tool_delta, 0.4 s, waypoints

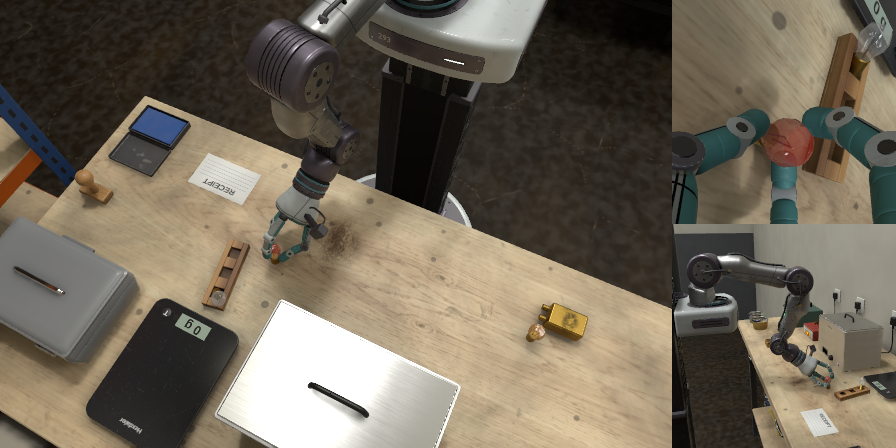R -136 839 382, -49 64 -59, -87 -36 33, 22, tips 0 -16 124, 16 9 123, -16 10 124. Camera 875, -3 89 46, 100 3 0

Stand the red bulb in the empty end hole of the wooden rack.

R508506492500500500484t500504498i497498498m504497498
